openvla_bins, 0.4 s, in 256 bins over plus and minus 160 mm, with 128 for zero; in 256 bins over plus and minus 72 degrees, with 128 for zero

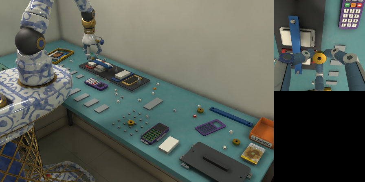R -260 -190 1512, -1 86 50, -92 19 -35, 25, tips 0 -20 146, 18 10 146, -18 10 146. Base. Camera 1516, 2 -86 -51

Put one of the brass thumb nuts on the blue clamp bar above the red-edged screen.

108 96 192 129 94 107 17 128 128 128 129 127 128 128 128 128 128 128 128
